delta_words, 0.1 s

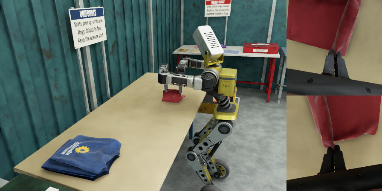R 275 707 1807, -4 100 2, 40 0 92, 4. L 163 710 1858, 5 100 -3, -40 -1 -92, 4. Base. Camera 1620, -2 37 93, 100 5 0

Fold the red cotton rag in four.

R right 7 down 5 away 16 tipaway 0 open 2 L right 7 down 5 away 17 tipaway 0 open 2 B500500500
